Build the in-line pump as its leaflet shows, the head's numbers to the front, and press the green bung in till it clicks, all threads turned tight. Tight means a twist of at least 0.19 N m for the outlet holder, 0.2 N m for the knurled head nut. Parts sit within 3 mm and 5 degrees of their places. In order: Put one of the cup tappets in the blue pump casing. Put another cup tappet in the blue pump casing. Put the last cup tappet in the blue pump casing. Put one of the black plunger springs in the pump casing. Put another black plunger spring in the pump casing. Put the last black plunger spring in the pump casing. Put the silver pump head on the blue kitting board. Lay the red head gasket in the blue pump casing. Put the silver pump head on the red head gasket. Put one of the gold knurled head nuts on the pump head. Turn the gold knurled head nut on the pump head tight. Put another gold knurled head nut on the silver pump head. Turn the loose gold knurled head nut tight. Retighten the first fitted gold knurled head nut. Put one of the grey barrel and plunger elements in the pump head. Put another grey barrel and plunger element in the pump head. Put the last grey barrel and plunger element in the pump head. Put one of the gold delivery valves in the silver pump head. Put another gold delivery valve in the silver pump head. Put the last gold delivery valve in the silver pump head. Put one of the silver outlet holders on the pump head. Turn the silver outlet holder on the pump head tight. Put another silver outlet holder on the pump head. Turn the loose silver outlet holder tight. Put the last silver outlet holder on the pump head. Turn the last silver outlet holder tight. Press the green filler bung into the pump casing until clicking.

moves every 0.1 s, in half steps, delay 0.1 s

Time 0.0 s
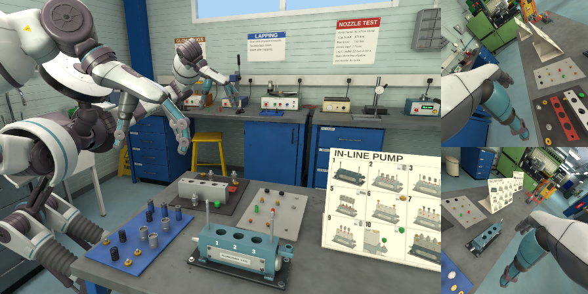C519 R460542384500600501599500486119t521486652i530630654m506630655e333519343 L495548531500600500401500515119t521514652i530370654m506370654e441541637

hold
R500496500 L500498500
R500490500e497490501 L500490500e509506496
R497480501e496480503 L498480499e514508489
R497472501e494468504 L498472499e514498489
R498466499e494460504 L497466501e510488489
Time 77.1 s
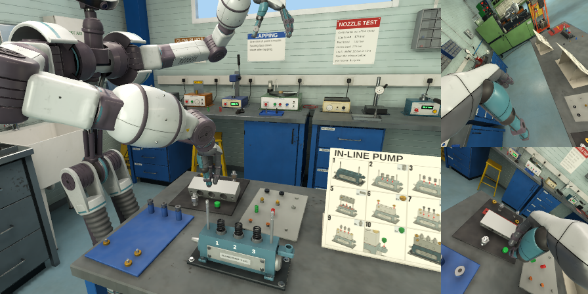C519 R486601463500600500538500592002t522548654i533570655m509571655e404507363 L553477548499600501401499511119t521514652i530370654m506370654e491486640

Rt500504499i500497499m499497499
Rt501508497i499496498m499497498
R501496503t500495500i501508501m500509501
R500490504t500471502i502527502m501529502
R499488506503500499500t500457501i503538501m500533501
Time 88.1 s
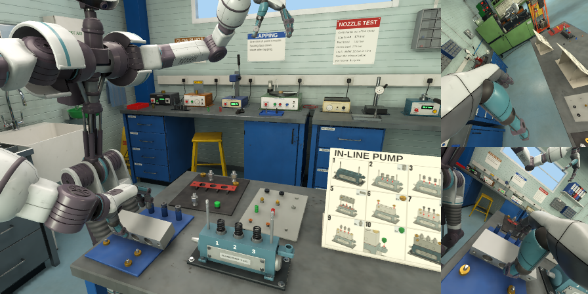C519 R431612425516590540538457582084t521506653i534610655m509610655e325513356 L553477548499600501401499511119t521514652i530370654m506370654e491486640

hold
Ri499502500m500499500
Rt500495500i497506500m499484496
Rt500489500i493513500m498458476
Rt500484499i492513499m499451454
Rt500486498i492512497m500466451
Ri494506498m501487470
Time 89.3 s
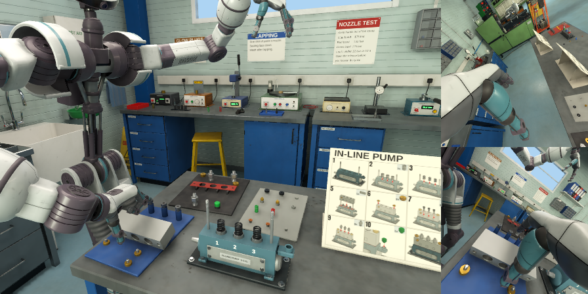C519 R431612425516590540538457582085t521487652i522629653m509554594e325513356 L553477548499600501401499511119t521514652i530370654m506370654e491486640

R518454522495498502500t500513501i500492501
R535448547492498503500t500511500i500494499
R550456570491496504500t500511500i499494499
R560470582488496505500t500510499i500495498e569526488
R566484587488496505500t501510495i500494499
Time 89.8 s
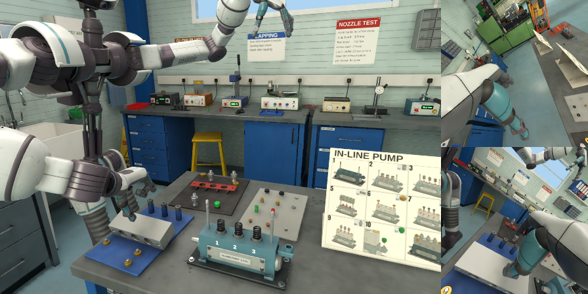C519 R439601437513593534537463585057t521506653i521613655m508554593e333515355 L553477548499600501401499511119t521514652i530370654m506370654e491486640

R568492588489496504500t501511489i500492500
R564498591489496504500t502510484i500490495
R564502591487498503500t501505489i501490489e621530500
R564506591487498503500t501504491i502491485e629524507
R565510589487496503500i501497492
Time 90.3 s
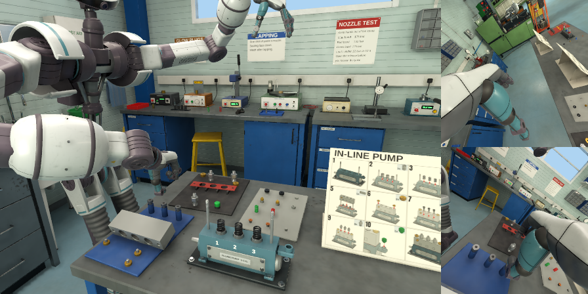C519 R454600458508597525536474590035t524522638i522599649m508554593e357523354 L553477548499600501401499511119t521514652i530370654m506370654e491486640

R565514589487496503500i501496492
R565516589487496503500t500504499i500498501m500500499
R563520588487498503500t500499500i500500499m501500500e632524544
R563522588487498503500t500500502i500498499e630520552
R563524588487496503500t500504501i501493496m500500497e624522560
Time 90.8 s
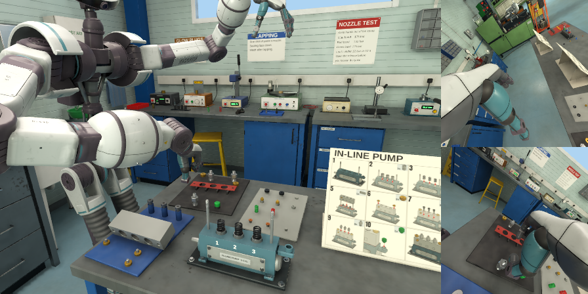C519 R471604482503599513533486593028t524525633i524594640m508554593e394531363 L553477548499600501401499511119t521514652i530370654m506370654e491486640

R561528589487496503500t500500499i500500498m499500500e618526568
R559530583487496503500t500501499i500501500e607524572
R553534576487498503500t500498499i500502499m500500502e596522573
R542534559491498500500t500498500i500501499e569520559
R523534534e536520536
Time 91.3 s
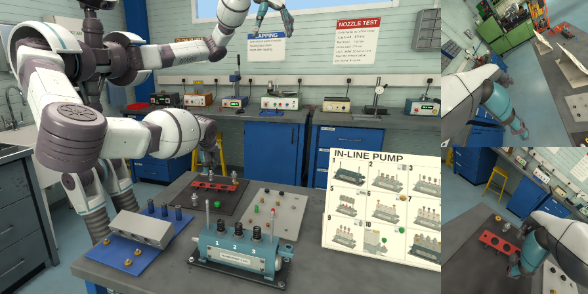C519 R486612505500600502530499595027t524526633i524591636m508554593e424536382 L553477548499600501401499511119t521514652i530370654m506370654e491486640

R510526512
hold
hold
R498500499500500500500
hold
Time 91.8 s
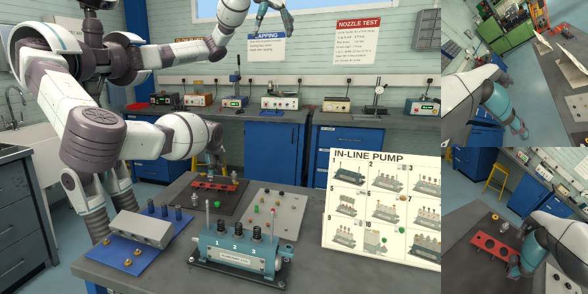C519 R490617509500600500529500596029t524524633i524592635m508554593e429539387 L553476548500600501401499511119t521514652i530370654m506370654e491486640

R499512502
R500528500
R498542499500498500500
R498550499
R500550500
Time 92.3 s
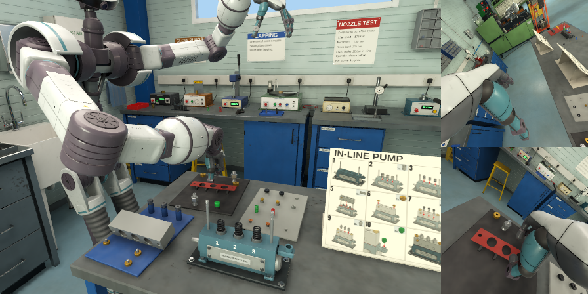C519 R489622509500600500529500596029t524524633i524592635m508554593e429542388 L553477548499600501401499511119t521514652i530370654m506370654e491486640

R500544500
R500530500
hold
hold
hold
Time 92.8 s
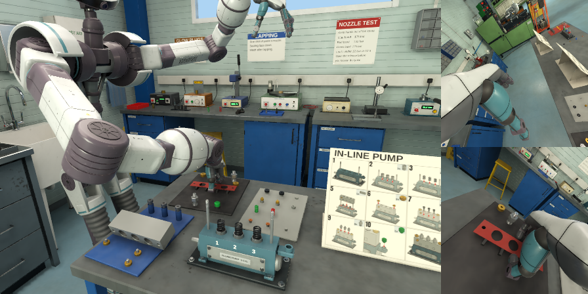C519 R489632509500600500528500596029t524524633i524592635m508554593e428547390 L553477548499600501401499511119t521514652i530370654m506370654e491486640

Rt500503500i500497500
Rt500504500i500495500
hold
Rt500504500i501495500
R500502500t500500499i500499499
Rt500502499i500497498m500500498
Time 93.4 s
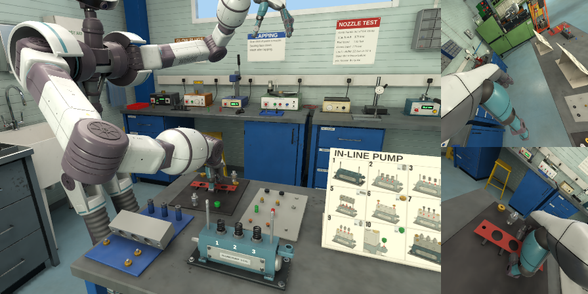C519 R489632509500600500528500596023t524528634i525588636m508554593e428547390 L553477548499600501401499511119t521514652i530370654m506370654e491486640

Rt501504499i501495498m500499496
hold
Rt501505499i501494499m500500496
Rt500504499i500496499m500500496
Rt500503500i500497500m500500496
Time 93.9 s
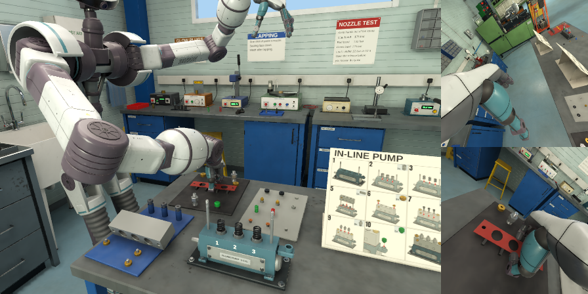C519 R489632509500600500528500596021t524528633i525587635m508554588e428547390 L553477548499600501401499511119t521514652i530370654m506370654e491486640

R500500500m500500497
R500496500
R500490500
R500484500t500503499i500496499m500501500
R500484500t500503499i500496499
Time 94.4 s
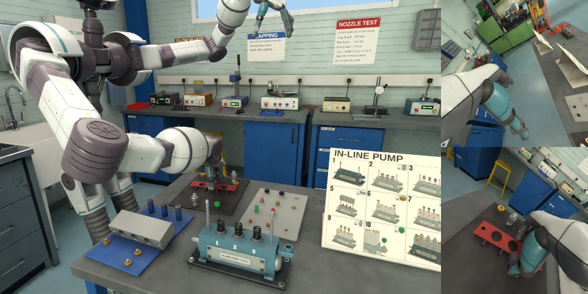C519 R489630509500600500528500596020t524529633i525585635m508554584e428546389 L553477548499600501401499511119t521514652i530370654m506370654e491486640

R502490501
R502496501t500504499
hold
hold
R502484487e498482490
R504468470e493470479
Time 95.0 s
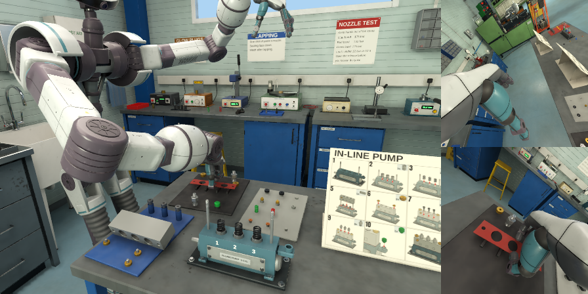C519 R489628509500600500528500596020t524530633i525585635m508555584e428546389 L553477548499600501401499511119t521514652i530370654m506370654e491486640

R510458445500502500500e480462465
R512458423
R517452408
R515454404499502502500
R515458404
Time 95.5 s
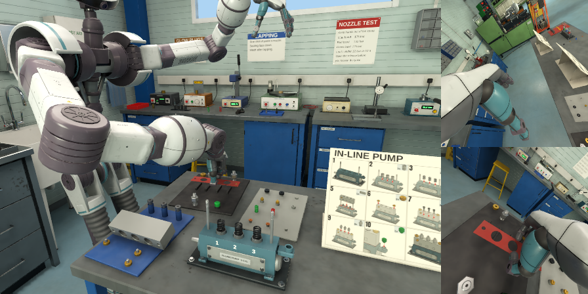C519 R493616491501600500529500596020t524530633i525585635m508555584e419534377 L553477548499600500401499511119t521514652i530370654m506370654e491486640

R517458403497502501500e459462461
R517460403e460462464
R517458403500502500500e460468469
R518462402499504502500
R519462400
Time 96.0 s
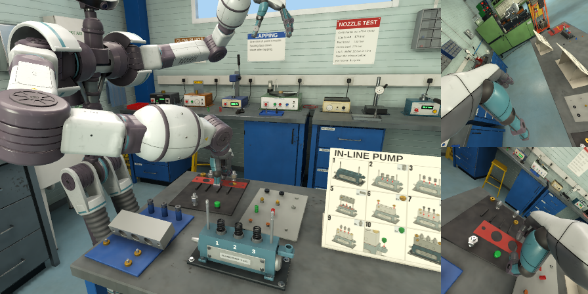C519 R497606468501600499531501595020t524530633i525585635m508555584e410527369 L553477548499600501401499511119t521514652i530370654m506370654e491486640

R516462401497502501500
R515466403e467476481
R516466401498502499500e472476484
R516464401e474478485
R516466401499502502500e479482489
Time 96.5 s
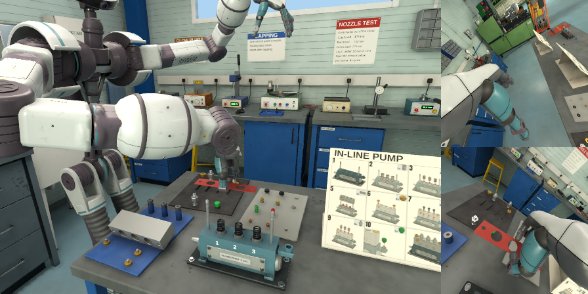C519 R503595438501600498533502594020t524530633i525585635m508555584e398520362 L553477548499600501401499511119t521514652i530370654m506370654e491486640

R519468400497504501500e484484492
R519470400e487484494
R516476401e492488494
R515478407497502501500e496488496
R514486420e499492497
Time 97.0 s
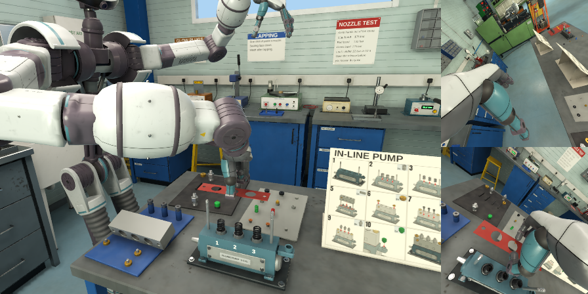C519 R508588414501600497535502594020t524530633i525585635m508555584e395517360 L553477548499600501401499511119t521514652i530370654m506370654e491486640

R511500447
R504512475
R502512492
hold
hold
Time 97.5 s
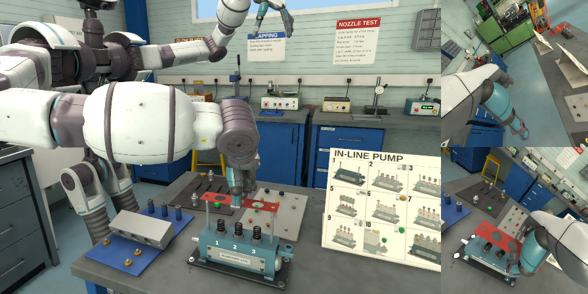C519 R510588401501600497536503593020t524530633i525585635m508555584e395517360 L553477548499600501401499511119t521514652i530370654m506370654e491486640

hold
R499508502501502498500
R499518502
R497524501
R500524500
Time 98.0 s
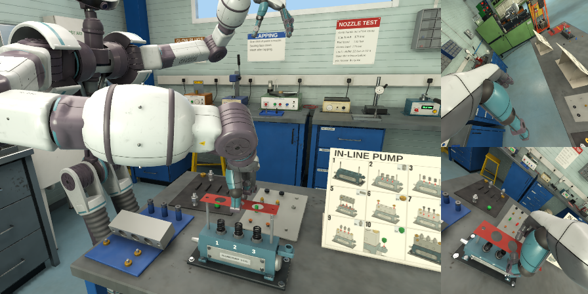C519 R510590401501600497537503593020t524530633i525585635m508555584e395518360 L553477548499600501401499511119t521514652i530370654m506370654e491486640

R500540500
R500556500
R500564500e507522508
R500562500e507520508
R500554500e505520507
